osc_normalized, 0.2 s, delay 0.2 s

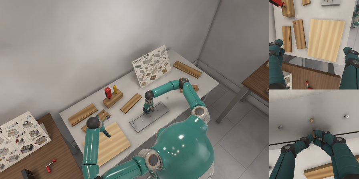R 433 -97 51, -4 2 -100, 13 99 2, 0, tips 0 -9 145, 12 8 148, -12 5 145. L 420 332 336, 28 -23 -93, -96 -2 -28, 126, tips 0 80 143, 12 -79 144, -12 -79 144. Base. Camera -112 448 1403, 48 -36 -80, -61 -79 -2

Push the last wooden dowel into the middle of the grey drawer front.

[0.000, 0.000, -0.011, 0.000, 0.000, 0.000, 1.00, 0.000, 0.000, 0.000, 0.000, 0.000, 0.000, 0.000, 0.000, 0.000, 0.000, 0.000, 0.000, 0.000, 0.000, 0.000, -1.00, 0.000, 0.000, 0.000, 0.000, 0.000, 0.000, 0.000, 0.000, 0.000, 0.000, 0.000, 0.000]
